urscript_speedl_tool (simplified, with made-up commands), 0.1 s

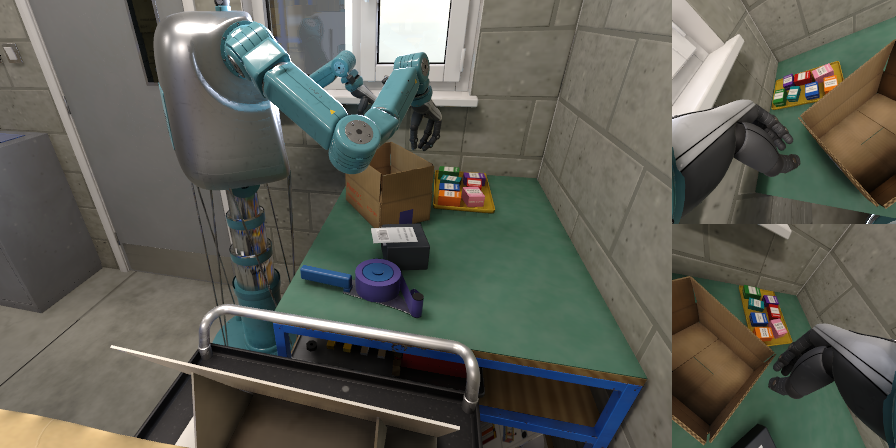R 225 321 1007, -18 98 2, 87 15 46, 12, tips 15 31 125, 21 56 126, 4 60 125. L 105 344 1305, -10 98 -19, -94 -15 -30, 19, tips 15 -29 124, 21 -63 125, 4 -62 125. Base. Camera 1409, -1 49 87, 100 3 0

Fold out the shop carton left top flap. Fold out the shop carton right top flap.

right: speedl(in_tool([0.036, -0.024, 0.004, -0.41, -0.36, -0.32]), a=5)
right: rq_move(249)
right: set_thumb([-0.002, 0.020, 0.000])
right: set_index([0.000, -0.014, 0.000])
right: set_middle([0.000, -0.015, 0.000])
left: speedl(in_tool([0.124, 0.058, -0.044, 0.38, -0.42, 0.29]), a=5)
left: rq_move(224)
left: set_thumb([0.000, -0.012, 0.000])
left: set_index([0.000, 0.012, 0.000])
left: set_middle([0.000, 0.012, 0.000])
set_base([0.000, 0.000, 0.00])
